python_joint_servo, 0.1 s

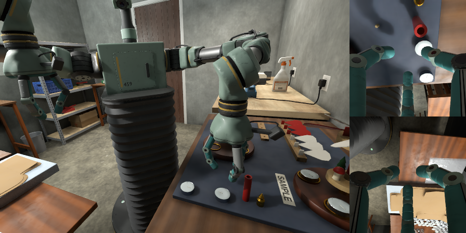R joints 118 60 -95 130 -107 118 -84, 351 -269 242, 0 0 -100, 41 -91 0, 31, tips 0 -23 146, 20 12 147, -20 12 146. L joints 95 27 -103 84 -113 96 9, 560 149 81, -1 0 -100, 95 -30 -1, 47, tips 0 32 146, 27 -16 147, -28 -15 147. Torso joints 340. Base. Camera 832 -74 352, -89 29 -35, 33 94 -6
right.servo_j([2.068, 1.045, -1.666, 2.263, -1.864, 2.055, -1.461])
right.gripper.move(0.031)
right.move_thumb(0.000, -0.023, 0.146)
right.move_index(0.020, 0.012, 0.147)
right.move_middle(-0.020, 0.012, 0.146)
left.servo_j([1.658, 0.477, -1.801, 1.465, -1.975, 1.672, 0.158])
left.gripper.move(0.047)
left.move_thumb(0.000, 0.032, 0.146)
left.move_index(0.027, -0.016, 0.147)
left.move_middle(-0.028, -0.015, 0.147)
torso.move(0.340)
base.move(0.000, 0.000, 0.000)

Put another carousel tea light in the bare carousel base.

right.servo_j([2.068, 1.045, -1.665, 2.264, -1.862, 2.055, -1.459])
right.gripper.move(0.030)
right.move_index(0.020, 0.012, 0.146)
right.move_middle(-0.021, 0.013, 0.147)
left.servo_j([1.613, 0.387, -1.797, 1.345, -1.979, 1.642, 0.146])
left.move_middle(-0.028, -0.016, 0.147)
